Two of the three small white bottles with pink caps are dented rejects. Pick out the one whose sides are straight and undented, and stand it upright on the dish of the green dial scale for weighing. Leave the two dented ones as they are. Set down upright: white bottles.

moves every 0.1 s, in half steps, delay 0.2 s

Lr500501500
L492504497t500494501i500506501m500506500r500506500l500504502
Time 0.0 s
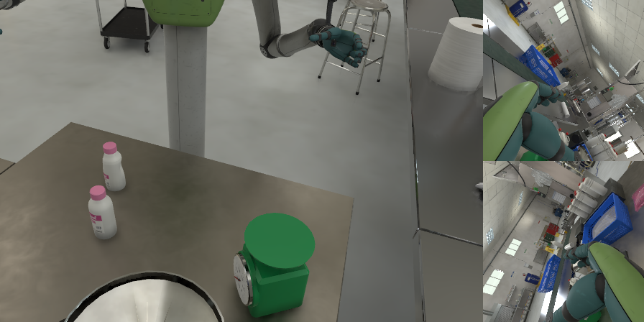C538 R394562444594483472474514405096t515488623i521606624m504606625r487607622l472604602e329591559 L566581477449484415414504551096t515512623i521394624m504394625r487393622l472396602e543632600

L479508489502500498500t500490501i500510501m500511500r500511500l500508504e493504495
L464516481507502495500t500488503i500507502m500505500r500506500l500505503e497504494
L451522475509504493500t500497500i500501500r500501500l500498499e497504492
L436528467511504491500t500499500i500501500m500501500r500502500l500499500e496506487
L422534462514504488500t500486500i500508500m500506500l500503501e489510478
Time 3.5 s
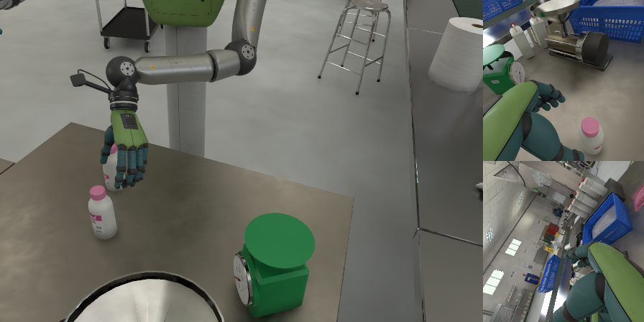C538 R394562444594483472474514405096t515488623i521606624m504606625r487607622l472604602e329591559 L439640418468592477442500581081t515501624i521405626m504405625r488404622l473404606e509605501

L496516498e499494496
L493530495e499486490
L489546491e491482489
L483558490e479478489
L479562487e469476490
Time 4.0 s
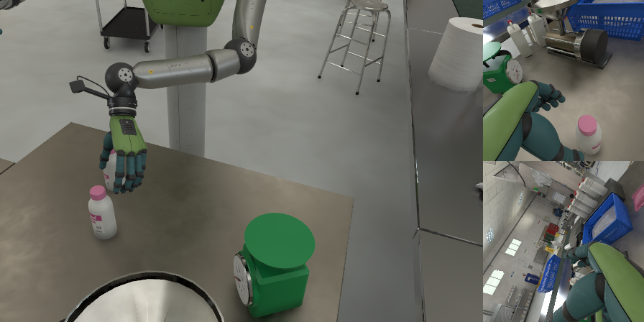C538 R394562444594483472474514405096t515488623i521606624m504606625r487607622l472604602e329591559 L437647417468592477442500582081t515501624i521405626m504405625r488404622l473404606e508602500

L482560486t500497500i500502500m500503500r500503500e461478493
L483550488t500495500i500504500m500505500r500505500l500505502e458480499
L487540490t500495500i500504500m500505500r500505500l500506503e459486503
L491530493t500496500i500504500m500505500r500505500l500502501e465492506
L493520495t500499500i500499500m500501500l500503501
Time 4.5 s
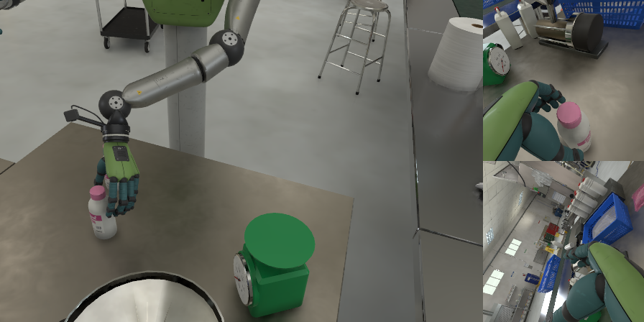C538 R394562444594483472474514405096t515488623i521606624m504606625r487607622l472604602e329591559 L433662413468592477442500581073t515497624i521408626m504409625r488408622l473407608e498597498

L496510498t500490500i500505500m500502500
Lt500499500i500502500
Lt500494500i500503500m500503500
Lt500503500m500501500
Lt500498500i500502500m500502500r500503500l500503500
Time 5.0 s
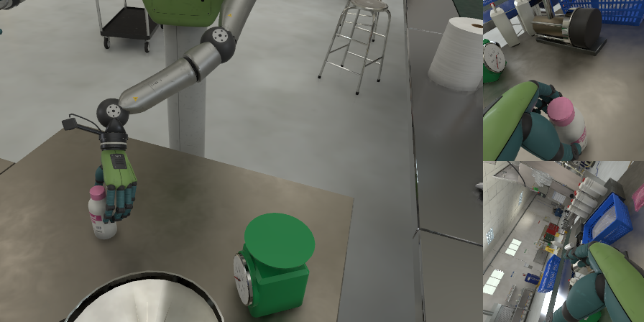C538 R394562444594483472474514405096t515488623i521606624m504606625r487607622l472604602e329591559 L432664413468592477442500581063t515491625i521412626m504413625r488411622l473410609e494597499

Lt500496500i500504500m500505500r500505500l500506500
Lt500496500i500504500r500505500
Lt500496500i500504500m500505500r500505500l500505500
Lt500496500i500504500m500505500r500505500l500506500
Lt500501500i500505500m500505500r500505500l500506500
L500500500i500505500m500505500r500505500l500505500
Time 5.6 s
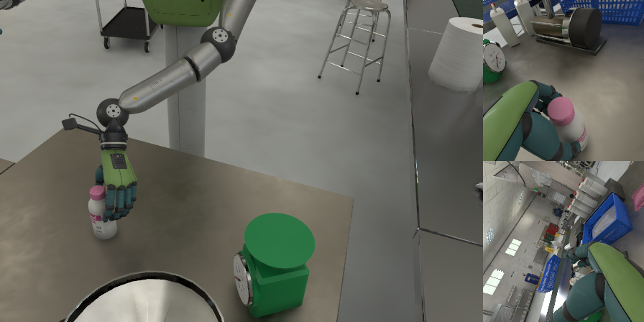C538 R394562444594483472474514405096t515488623i521606624m504606625r487607622l472604602e329591559 L432664413468592477442500581054t515488625i521418626m504420625r488419622l473419609e494597499

Li500505500m500505500r500505500l500505500
Li500505500m500505500r500505500l500506500
Li500505500m500501500r500505500l500505500
Li500506500m500499500r500505500l500505500
Lt500494500i500502500m500502500r500504500l500501500
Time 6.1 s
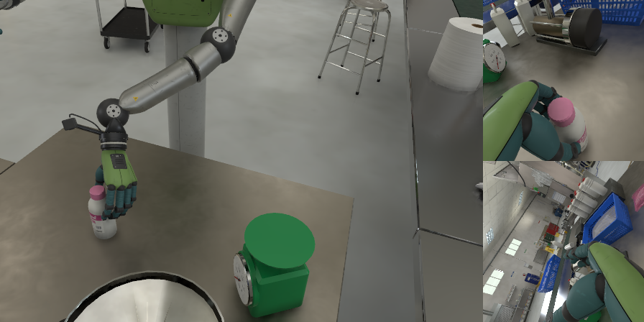C538 R394562444594483472474514405096t515488623i521606624m504606625r487607622l472604602e329591559 L432664413468592477442500581050t515490625i521425626m504425626r488427622l473428609e494597499

Lt501485499i500506499m500505499
Lt501477497i500510498m500507498
L500498500t501477496i500511497
L500484500t501476496i499514497m500509498r500502500l500501500
L502466498t502477496i499515497r500503500l500502500
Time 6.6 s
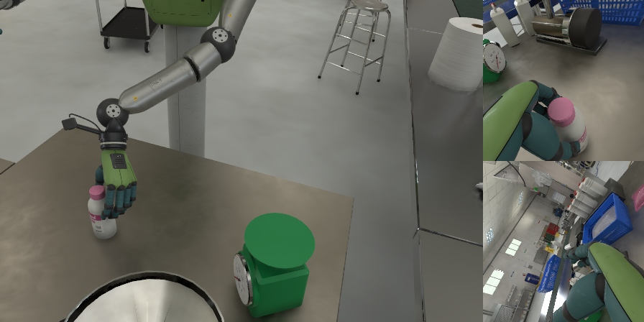C538 R394562444594483472474514405096t515488623i521606624m504606625r487607622l472604602e329591559 L432664413468592477442500581046t515487624i521425626m504426625r488430622l472429609e494597499

L507442495e533480478
L515426492500498500500e544464469
L532416486500496500500e555460467
L551412480500494500500
L566418474500494500500
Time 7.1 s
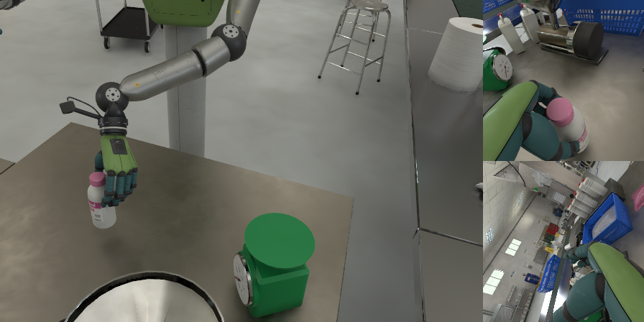C538 R394562444594483472474514405096t515488623i521606624m504606625r487607622l472604602e329591559 L435649411469592476441500580046t515486624i521425626m504426626r488433621l472431609e504590493

L577426470500494500500
L585434467502492500500
L587442467502492500500
L591446465500492500500
L591450465500492500500
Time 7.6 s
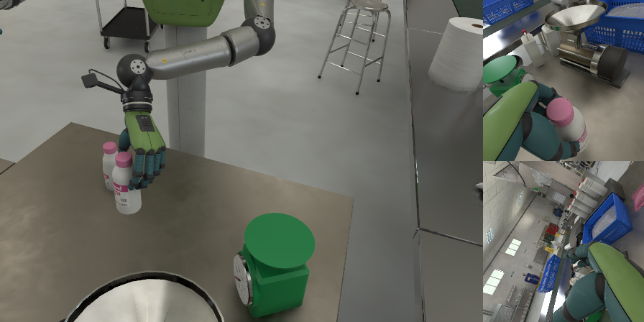C538 R394562444594483472474514405096t515488623i521606624m504606625r487607622l472604602e329591559 L456630403470592475435500576046t515486624i521425626m504426626r488433621l472431609e522584489

L593452464500492500500
L591452464500492500500e551472499
L593454464500490500500e547470498
L595456464500490500500e542472499
L595460466500490500500e540476503
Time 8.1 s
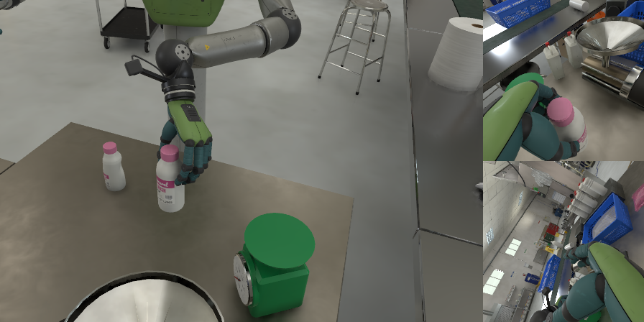C538 R394562444594483472474514405096t515488623i521606624m504606625r487607622l472604602e329591559 L482617393472592472429500571046t515486624i521425626m504426626r488433621l472431609e536577488

L597460464498492500500e536476503
L597466464500492500500e532476502
L599470465500492500500e526478501
L599478465500494500500e520482503
L597490464498494498500e514486502
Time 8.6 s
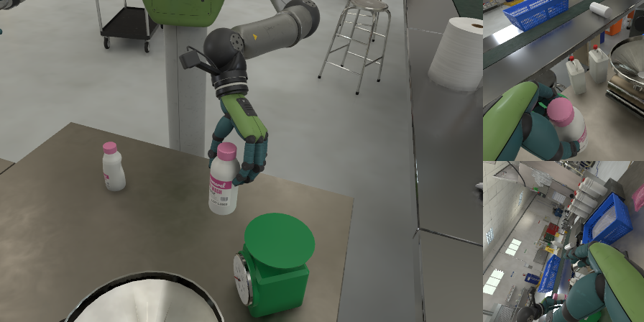C538 R394562444594483472474514405096t515488623i521606624m504606625r487607622l472604602e329591559 L509607383474592470424500565046t515486624i521425626m504426626r488433621l472431609e545571489

L585508469498494500500e506494501
L568524477500496500500e500502500
L542534485e496508499
L521536493498498500500
L508530497
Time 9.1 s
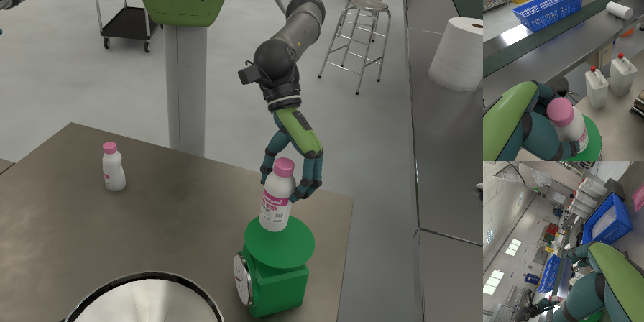C538 R394562444594483472474514405096t515488623i521606624m504606625r487607622l472604602e329591559 L529611376476592470422500562046t515486624i521425626m504426626r488433621l472431609e546570489

L504520499
L502510500
hold
hold
hold
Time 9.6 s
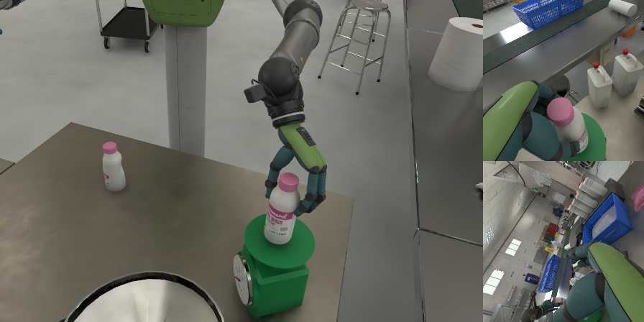C538 R394562444594483472474514405096t515488623i521606624m504606625r487607622l472604602e329591559 L531616375476592469421500562046t515486624i521425626m504426626r488433621l472431609e546572489

hold
L502502500
L504506501
L504510501
L504508499
L504508499
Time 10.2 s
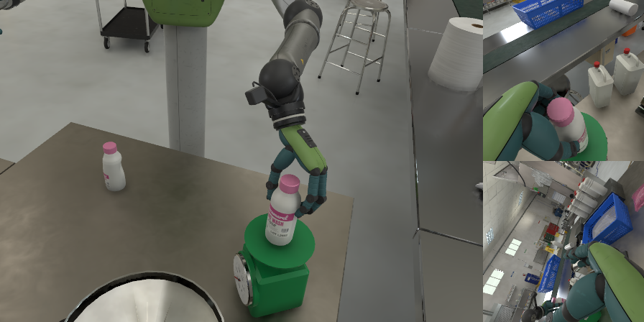C538 R394562444594483472474514405096t515488623i521606624m504606625r487607622l472604602e329591559 L531617375476592469421500561046t515486624i521425626m504426626r488433621l472431609e546573489

L504508501
L504508502
L502508500
L500510500
L500512500
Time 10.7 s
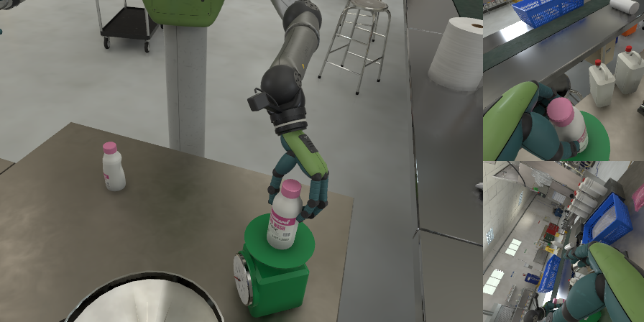C538 R394562444594483472474514405096t515488623i521606624m504606625r487607622l472604602e329591559 L532620375476592468421500561046t515487624i521425626m504426626r488433621l472431609e545574489

L500496500
hold
hold
hold
hold
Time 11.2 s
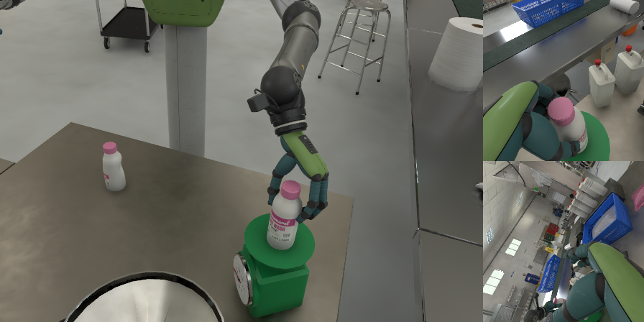C538 R394562444594483472474514405096t515488623i521606624m504606625r487607622l472604602e329591559 L532620375476592469421500561046t515487625i521425626m504426626r488433621l472431609e545574489

hold
L500500502t501487499i500508499m500505499
Lt500499500i500501500m500501500
Lt500501500i500499500m500499500r500499500l500499500
Lt500501500i500498500m500498500r500498500l500498500
Lt500501500i500498500m500498500r500497500l500497500
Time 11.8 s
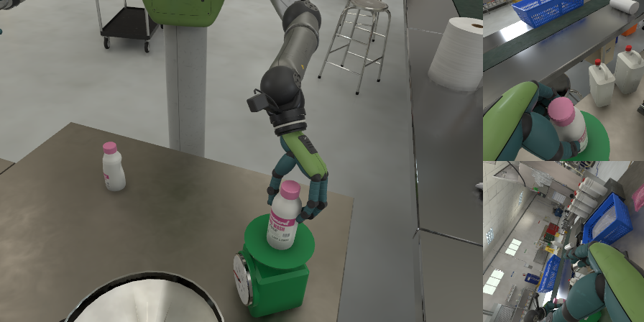C538 R394562444594483472474514405096t515488623i521606624m504606625r487607622l472604602e329591559 L532620375476592468421500561048t515488625i521424626m503426626r488433621l472431609e545574490

Lt500502500i500498500m500497500r500496500l500496500
Lt500507500i500492500m500491500r500488500l500490500
Li500491500m500490500r500487500l500483500
Lt500502500r500487500l500486500
Lm501497499r500492500
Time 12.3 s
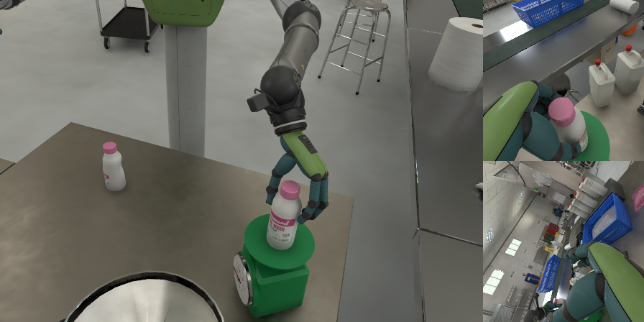C538 R394562444594483472474514405096t515488623i521606624m504606625r487607622l472604602e329591559 L532620375476592469421500561059t515493625i521418626m503419626r488424622l472422609e545574490

L502496500t500503500i500495500m501495500r500491500l501497499
L503486504t500509500i500490500m500490500r500488500l500492497
L507472511t500514500i500485500m500485500r500485500l500488495
L512458516t500515498i500488499m500484499r500485500l499487494
L517446522i500492498r500489500
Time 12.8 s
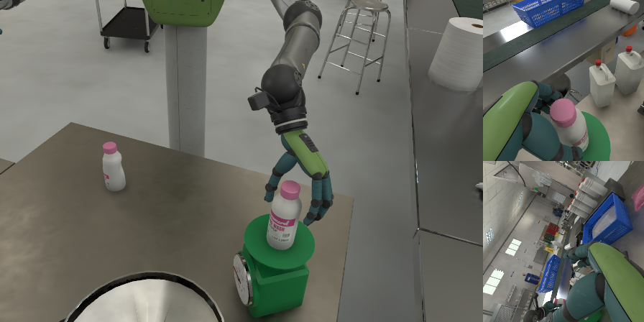C538 R394562444594483472474514405096t515488623i521606624m504606625r487607622l472604602e329591559 L533617376476592468421500561084t515503625i521403626m504404626r488404622l472404606e548573490

L520432533498500504500i500496499
L523426539493500505500
L526428546491500507500e576484538
L524436546491500509500
L523446541493502507500
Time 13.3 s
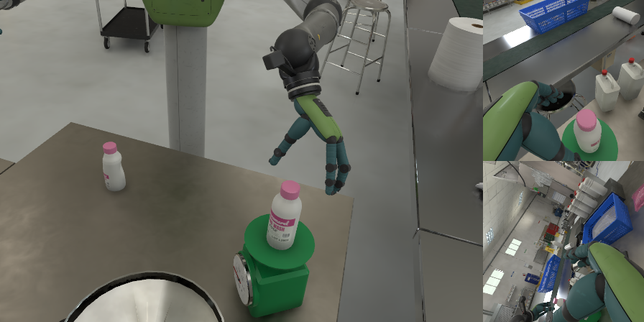C538 R394562445594483472474514405096t515488623i521606624m504606625r487607622l472604602e329591559 L538601384474590465421501561096t515512623i521394624m504394625r488393622l472396602e565570497

L518460535495502505500
L513474524
L508484515498500502500
hold
hold
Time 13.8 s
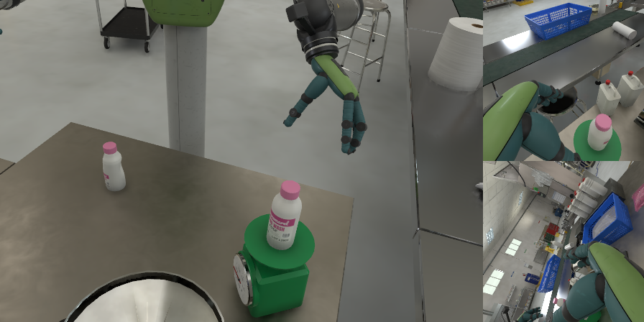C538 R394562444594483472474514405096t515488623i521606624m504606625r487607622l472604602e329591559 L543589393470587460421500561096t515512623i521394624m504394625r488393622l472396602e575568504

L498500500
hold
hold
hold
hold
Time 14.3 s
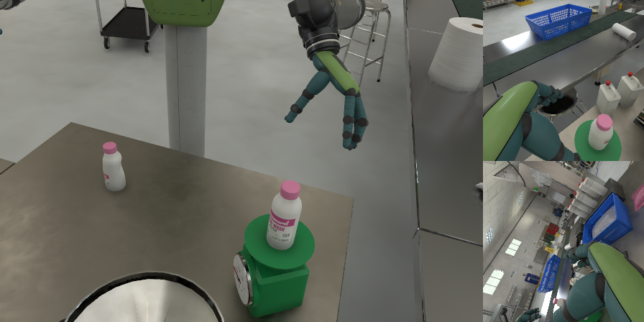C538 R394562444594483472474514405096t515488623i521606624m504606625r487607622l472604602e329591559 L543589394469586460421500561096t515512623i521394624m504394625r488393622l472396602e575568504

hold
hold
hold
hold
hold
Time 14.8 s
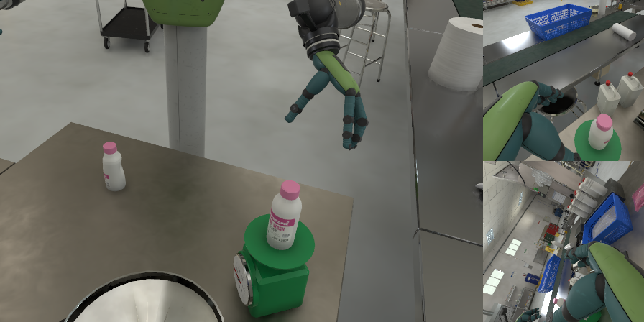C538 R394562444594483472474514405096t515488623i521606624m504606625r487607622l472604602e329591559 L543589394469586460421500561096t515512623i521394624m504394625r488393622l472396602e575568504

done
